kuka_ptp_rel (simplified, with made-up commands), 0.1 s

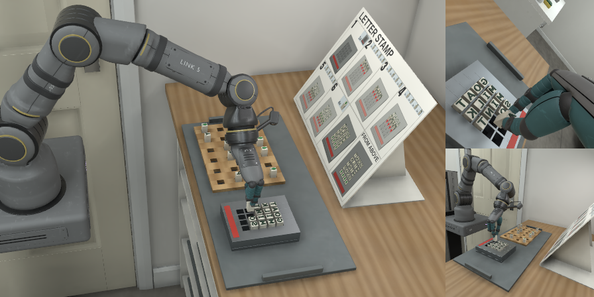R joints 13 27 4 92 -44 63 102, 500 -182 84, 0 1 -100, -2 -100 -1, 3, tips 14 27 105, 15 46 106, 6 38 53. Torso joints 533. Base. Camera 231 -1017 913, 19 76 -63, 98 -22 3

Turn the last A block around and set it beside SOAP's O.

PTP_REL {A1 -0.05, A2 0.13, A3 -0.04, A4 -0.04, A5 -0.02, A6 -0.06, A7 0.07}
GRIP(0.1)
